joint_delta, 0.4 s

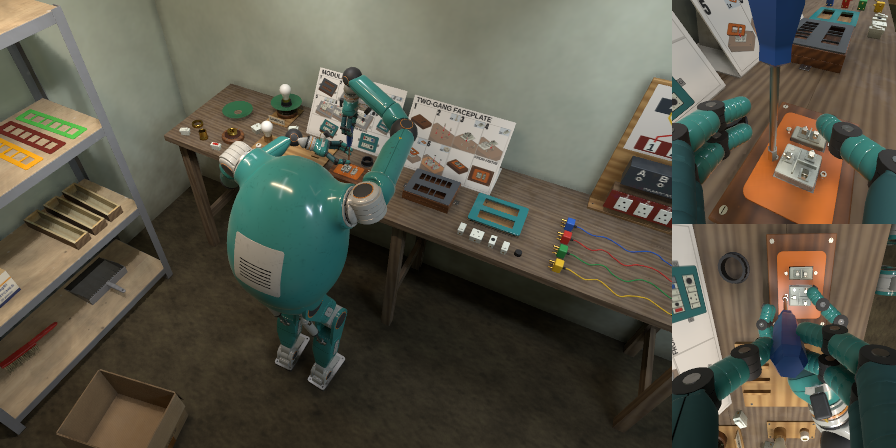R joints 112 24 -62 70 92 -102 -113, 501 65 1041, 1 2 -100, -100 -7 -1, 14, tips 0 -15 145, 12 17 146, -12 15 146. L joints 31 38 -13 113 82 -52 52, 491 68 914, 37 -87 -33, -92 -39 -1, 50, tips 0 34 145, 12 -33 147, -12 -33 147. Torso joints 449. Base. Camera -874 -666 2171, 59 34 -73, 50 -87 0

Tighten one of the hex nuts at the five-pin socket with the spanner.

R497490504488499492105486t500512495i500489496m500493498 L498499499498501501498501t500500500i500499500m500499500 T501 B500500500
